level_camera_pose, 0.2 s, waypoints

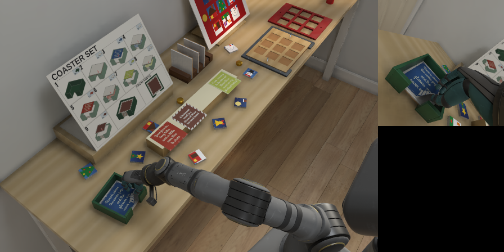R -182 1049 628, -13 99 6, -90 -14 41, 14, tips 13 26 105, 18 52 106, 3 52 105. Base. Camera 1094, 0 76 65, 100 0 0
R455762407487599506410486541014t500500500i500500500m500500500 B500500500

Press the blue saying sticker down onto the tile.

R452758408492600504411491545013t500501500
